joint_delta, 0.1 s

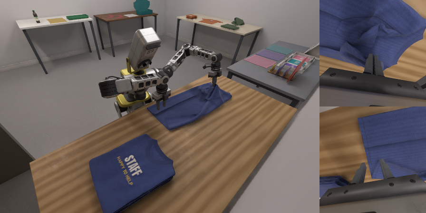R joints 124 11 -94 106 -57 84 -98, 305 26 902, 0 0 -100, -17 99 0, 40. L joints 48 121 -40 107 112 -83 7, 283 526 900, 20 3 -98, -18 98 -1, 3. Torso joints 212. Base. Camera 925 -372 1540, -64 40 -65, 51 86 2

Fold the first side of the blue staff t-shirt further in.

L528527459529503523492498 B500500500
